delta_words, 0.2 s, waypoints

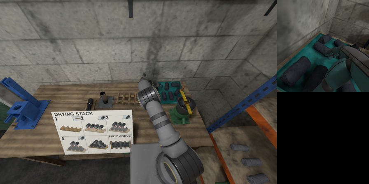R 142 697 652, -2 87 49, 100 0 3, 81, tips 13 -18 99, 18 97 100, 4 98 101. Base. Head -3 50. Camera 761, 0 77 64, 100 0 0

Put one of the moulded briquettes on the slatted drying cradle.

R left 1 down 1 tipaway 0t500500500i500500499m500500500 B501500500 E500500
